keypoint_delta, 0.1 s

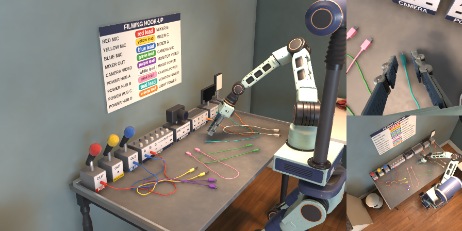R 189 826 1753, -50 86 1, 1 -1 100, 32. Base. Camera 899, -1 39 92, 100 3 0

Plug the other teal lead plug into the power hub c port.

R498509495500500498500500498
